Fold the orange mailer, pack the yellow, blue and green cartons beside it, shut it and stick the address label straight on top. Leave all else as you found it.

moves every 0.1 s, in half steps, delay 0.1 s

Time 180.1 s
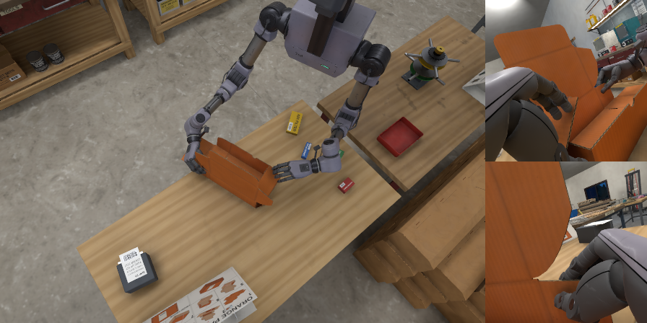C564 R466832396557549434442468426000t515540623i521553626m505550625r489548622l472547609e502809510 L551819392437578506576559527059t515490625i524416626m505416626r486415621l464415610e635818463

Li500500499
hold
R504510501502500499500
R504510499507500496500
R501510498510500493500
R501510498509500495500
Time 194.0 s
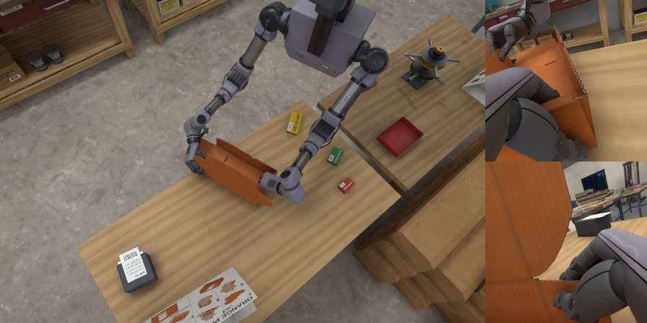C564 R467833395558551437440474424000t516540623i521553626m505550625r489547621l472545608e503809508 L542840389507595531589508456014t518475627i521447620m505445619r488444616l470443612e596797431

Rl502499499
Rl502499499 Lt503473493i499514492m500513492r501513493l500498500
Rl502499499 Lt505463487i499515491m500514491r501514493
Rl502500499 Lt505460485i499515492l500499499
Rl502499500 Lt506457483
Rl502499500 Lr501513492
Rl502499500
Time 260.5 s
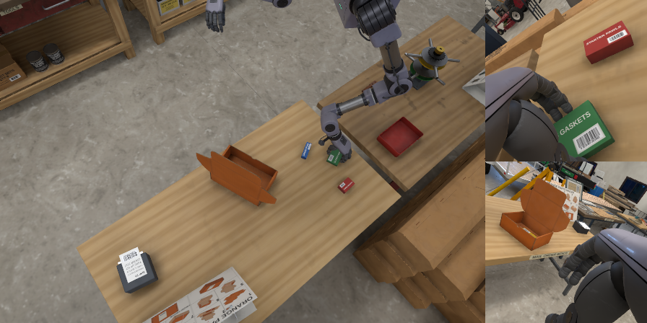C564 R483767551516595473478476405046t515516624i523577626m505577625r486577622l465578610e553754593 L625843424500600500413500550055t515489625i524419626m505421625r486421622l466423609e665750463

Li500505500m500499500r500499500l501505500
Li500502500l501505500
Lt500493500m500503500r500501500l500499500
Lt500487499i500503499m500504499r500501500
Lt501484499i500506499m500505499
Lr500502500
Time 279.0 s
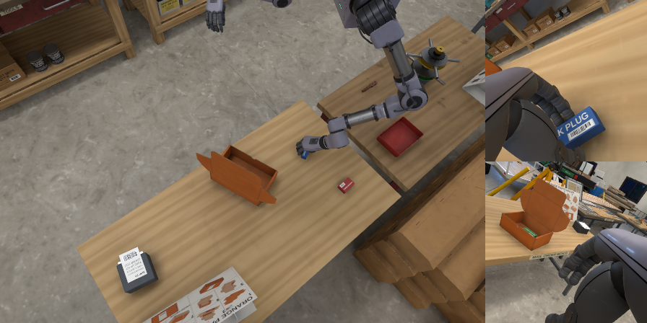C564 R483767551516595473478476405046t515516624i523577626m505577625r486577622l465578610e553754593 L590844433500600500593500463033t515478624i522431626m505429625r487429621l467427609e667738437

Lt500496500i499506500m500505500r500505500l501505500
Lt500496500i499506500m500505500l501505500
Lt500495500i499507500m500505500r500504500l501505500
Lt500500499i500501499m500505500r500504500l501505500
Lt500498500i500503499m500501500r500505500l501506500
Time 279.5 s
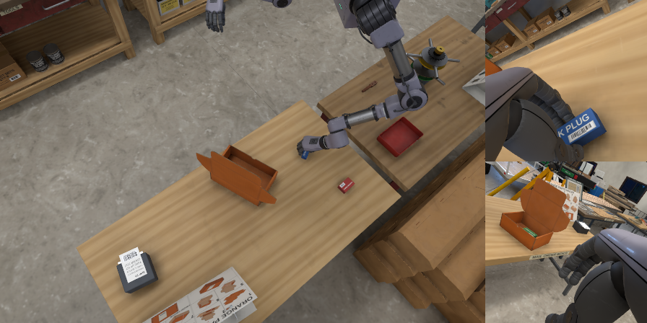C564 R483767551516595473478476405046t515516624i523577626m505577625r486577622l465578610e553754593 L590844433500600500593500463023t515475625i522437626m505436626r488435621l468435610e667738437

Lt501491498i499506498m500501499r501507500l502507500
Lt501483496i499509498m500501499r501507500
Lt502479494i499511497m500504498r500502499
Lr500503499
Lr500504498l500501500
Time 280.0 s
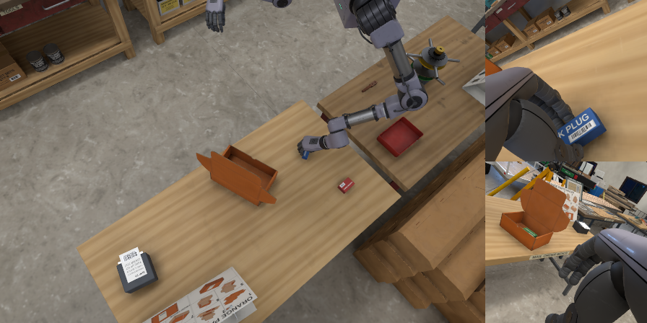C564 R483767551516595473478476405046t515516624i523577626m505577625r486577622l465578610e553754593 L590844433500600500593500463021t515474624i522438626m505437625r488438622l470442610e667738437

Li499512496r500503499
Lr500504499
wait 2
L500472500
L499440498
L496416495
L485404492
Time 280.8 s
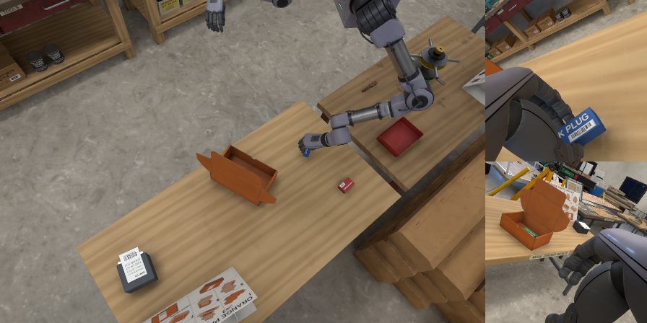C564 R483767551516595473478476405046t515516624i523577626m505577625r486577622l465578610e553754593 L590833432500600500593500463021t515474624i522438626m505437625r488438622l470443610e671730430

L459408483500502500500
L433422472500504500500
L414440465501506502500
L409454461
L404466460500504500500
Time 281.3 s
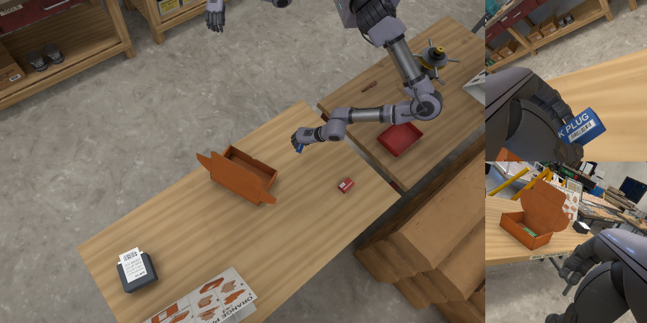C564 R483767551516595473478476405046t515516624i523577626m505577625r486577622l465578610e553754593 L571813424500600500592500460021t515474624i522438626m505437625r488438622l470443610e659718409

L401478457498506501500
L397484456498506501500t501482495i499511496r500504498
L399486455500506500500
L399486455500506500500
L399486455
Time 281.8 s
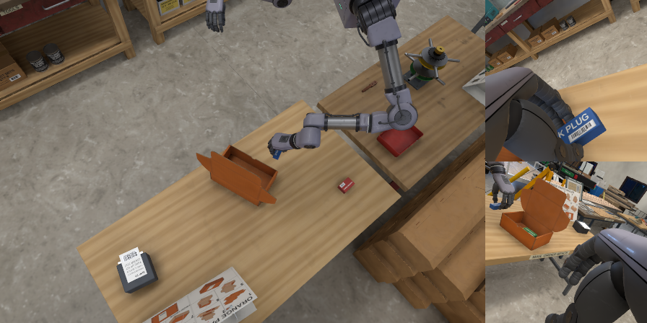C564 R483767551515595473478476405046t515516624i523577626m505577625r486577622l465578610e553754593 L544808412501600500589500455021t515474624i522438626m505437625r488438622l470443610e640732408

L399492457498504501500
L399498457498506501500
L397510456501506502500
L401526457499504502500
L419546466498504501500
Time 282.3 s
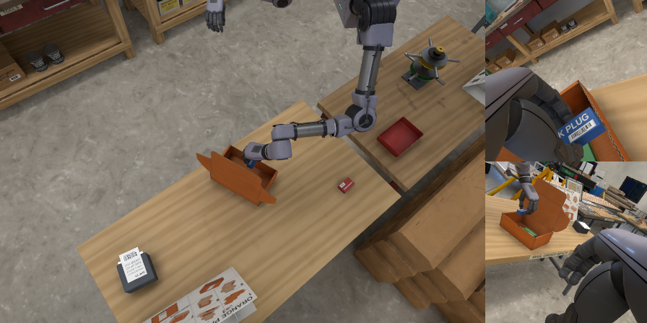C564 R483767551515595473478476405046t515516624i523577626m505577625r486577622l465578610e553754593 L516810400500600501587501451021t515474624i522438626m505437625r488438622l470443610e609748418

L438564475
L468574484
L489578493
L501566498
L502554499
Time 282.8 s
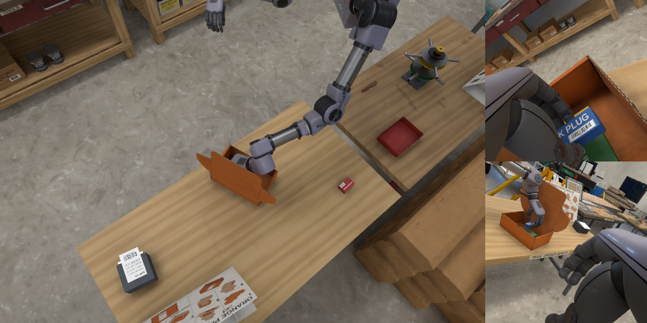C564 R483767551515595473478476405046t515516624i523577626m505577625r486577622l465578610e553754593 L508829397500600501586500449021t515474624i522438626m505437625r488438622l470443610e586749426

L501540498498500501500
L499528498
L499514498
hold
hold
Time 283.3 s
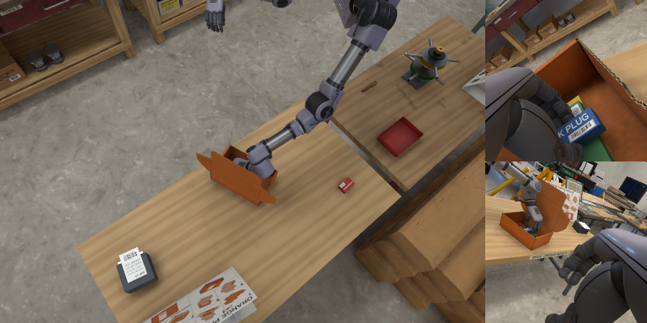C564 R483767551516595473478476405046t515516624i523577626m505577625r486577622l465578610e553754593 L507835397500600500586500449021t515474624i522438626m505438625r488438622l470443609e580747427

Lt500486497i499508498m500502500r500502499
Lt500495499i500503499m500501500r500501500
Lt500501500i500499500m500499500r500499500
Ll500499500
Lt500501500i500499500m500499500r500499500l500498500
L502502501i500499500m500499500r500499500
Lt500503500i500497500m500497500r500497500l499497500
Lt500505500i501493500m500494500r499493500l499493500
Lt500503500l497488500
Lt500499500
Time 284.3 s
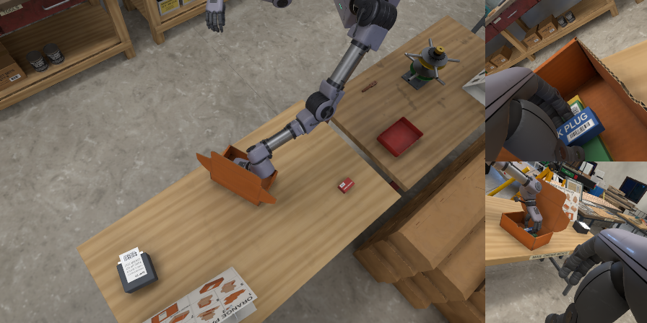C564 R483767551516595473478476405046t515516624i523577626m505577625r486577622l465578610e553754593 L508835397500600500586500449029t515478625i522434626m505434625r488434622l469439609e580747427

Li500497500r500498500l498493500
hold
Ll500499500
Lt500499500i500500499
Li500501500
L500496500i500501500
L500472500m500499500
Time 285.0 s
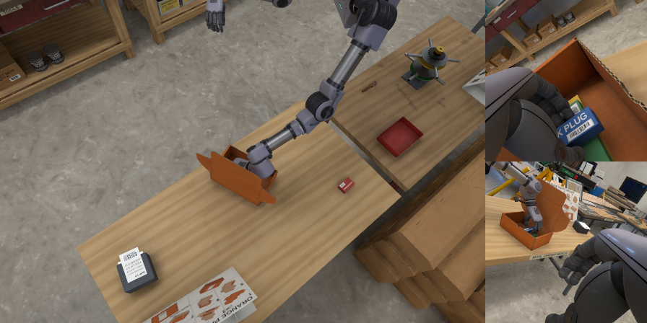C564 R483767551516595473478476405046t515516624i523577626m505577625r486577622l465578610e553754593 L508835397500600500586500449032t515477625i523429625m505430625r487429622l467428609e581747427

L499448498
L502436499
L500432500
L501434502
L502440499
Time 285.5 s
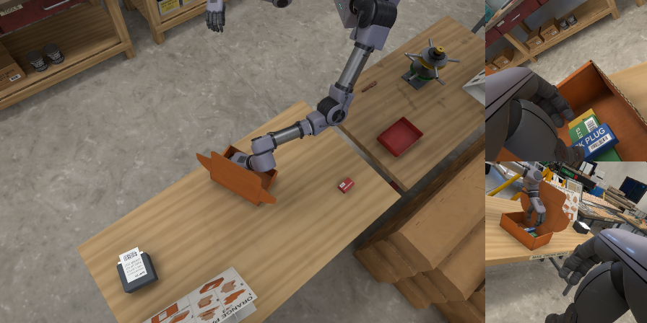C564 R483767551516595473478476405046t515516624i523577626m505577625r486577622l465578610e553754593 L508820397500600500586500449032t515477625i523429625m505429625r487429622l467428609e592749424

L500462500
L500488500
hold
hold
R484494490495512491500t500502500i500497500m500498500r500498500l500499500 L481474527511492497500t500498500i500502500m500501501r500502500l500502500
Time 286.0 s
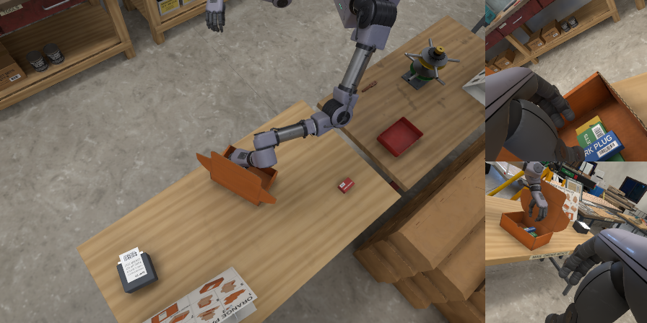C564 R483767551516595473478476405046t515516624i523577626m505577625r486577622l465578610e553754593 L508813397500600500586500449032t515477625i523429625m505429625r487429622l467428609e596749421

R470488482493524483500t500505500i499494500m500495500r500495500l501496500 L462446553522484496500t500496500i500504500m500504501r500504500l501504500
R463484480492526481500t500508500i499494500m500491500r501492500l502493500 L451436565526480496500t500491498i500505499m500502500
R465486479490526480500t500505500i499493500m500495500r500495500l502491500 L455440566527480494500t500499500i500501500r500501500l500501500
R465486481490528480500t500504500i499494500m500495500r500495500l501496500 L457438565527480494500t500497499i500502499m500502499r500501500l500501500
R465486481492528481500t500504500m500496500r500496500l501496500 L457438565526480496500t501490498i500506499m500505499
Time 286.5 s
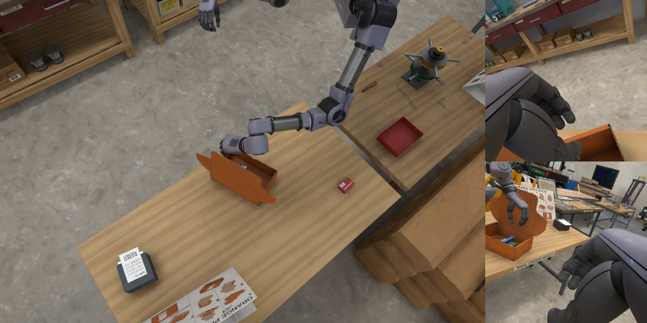C564 R474763545524588460452475416031t515523625i522568626m505570625r487570622l467569610e548751590 L496797414503597523594506466024t515472624i522433625m505432625r487433622l467432609e591750425

R466486479492528480500t500504500 L457440565528480496500t500501500i500500501m500500501
R466486479490528480500t500507499i500496499 L455440566528480496500t500494499i500503500m500501500
R465484481490528482500t500502500i500500499 L456438563526482496500t499507502i500497501m500499501
R467486481492528481500 L458440563526482496500
R466488479492528481500i500502500 L457440565528480496500
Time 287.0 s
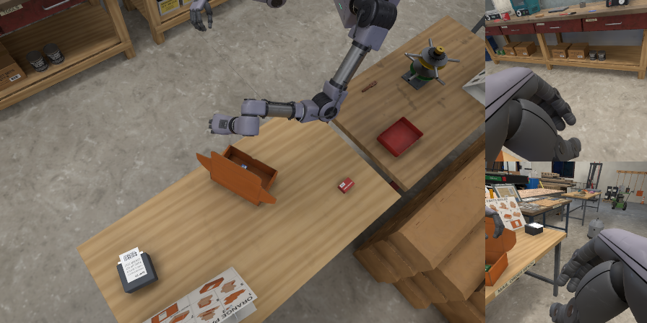C564 R465759540528580447429480432022t515528624i522565625m505566625r487567622l468568610e545750586 L486782431500589545598508484019t515469624i522436625m505434625r487433622l468432609e586751430

R466486479490528482500 L457442565527480494500
R469486480490528482500 L457440565525480494500
R467486481490528480500 L457440567526480496500
R466486479492528480500 L457440567528480496500
R466486479492528480500 L457440567528480496500
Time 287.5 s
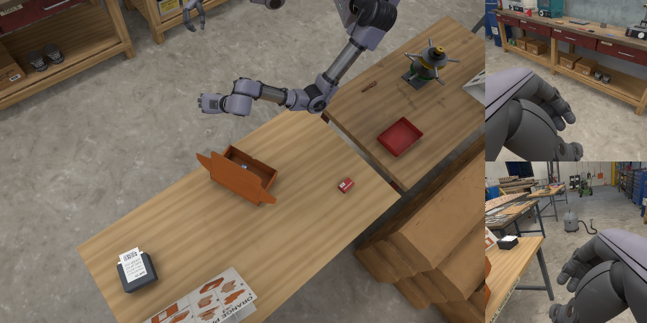C564 R455754533526569432410492457024t515528625i522566625m505566625r487567622l468568610e542747580 L472763452493573567600504507024t515473625i522434626m505434626r487433622l468432609e575753443

R469486480490528482500 L457440565526480496500
R470488482493526483500 L460444562524482497500
R482494489497516489500 L476466539514490498500
L493490511504496499500
R502500499
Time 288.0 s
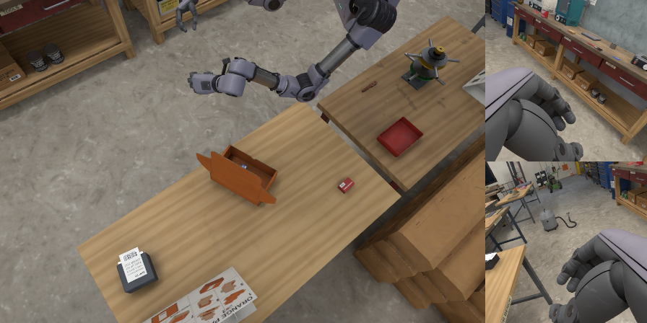C564 R449751529522562424404502474024t515528625i522566625m505566625r487567622l468568610e540745575 L464751465486562577598499520024t515473625i522434626m505434626r487433622l468432609e569752453

hold
hold
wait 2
R498500501
hold
hold
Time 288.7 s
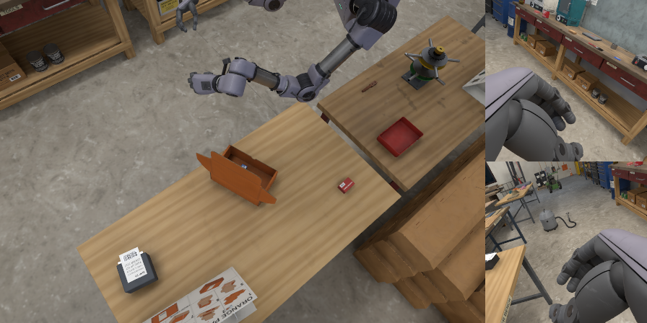C564 R449751529522562424404502474024t515528625i522566625m505566625r487567622l468568610e540745575 L464751465485562577598499520024t515473625i522434626m505434626r487433622l468432609e569752453

hold
B501500503
B503500510
B506500521
B509501533
B513501544
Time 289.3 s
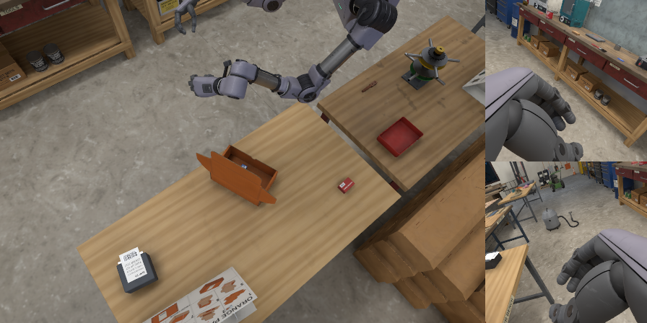C564 R447751522525562425405502469024t515528625i522566625m505566625r487567622l468568610e535745570 L465751458482562577597499524024t515473625i522434626m505434626r487433622l468432609e571752450

B516501553
B517502559
B519502567
B521502571
B522502576
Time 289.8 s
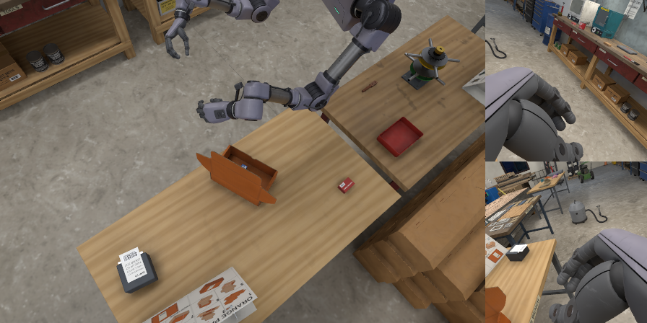C564 R444751481541562433414502449024t515528625i522566625m505566625r487567622l468568610e518745547 L476751423465562570589499545024t515473625i522434626m505434626r487433622l468432609e581752439

L498500501 B522502577
B522503578
B522503576
B521502572
B520502568
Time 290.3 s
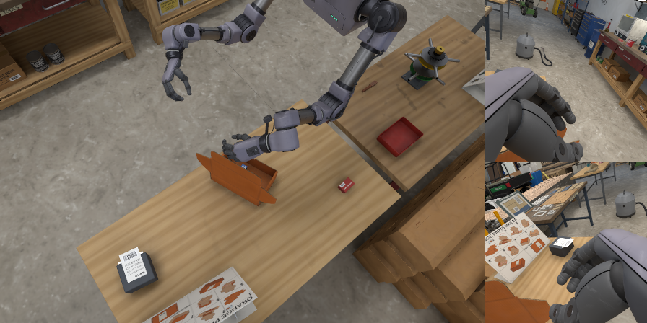C564 R452751434557562446431502428024t515528625i522566625m505566625r487567622l468568610e507745521 L498751387448562559574499567024t515473625i522434626m505434626r487433622l468432609e594752431

B517501560
B515501553
B512501544
B510501533
B507500522
